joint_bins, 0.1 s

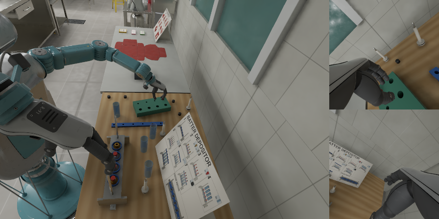R joints 121 31 -50 73 66 -114 31, 553 -250 543, 0 0 -100, 100 0 0, 96, tips 15 -12 123, 21 106 124, 4 106 125. L joints 87 63 -87 80 57 -55 53, 609 472 119, -1 -1 -100, -91 -41 1, 30, tips 15 -25 125, 24 -69 125, 6 -70 125. Torso joints 260. Base. Camera 707 -406 856, -4 73 -69, 98 16 11

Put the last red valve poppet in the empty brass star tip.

128 128 128 128 128 128 128 255 128 128 128 128 128 128 128 128 128 125 124 131 107 140 137 109 78 128 128 128 128 128 128 128 128 128 128 128 128 128
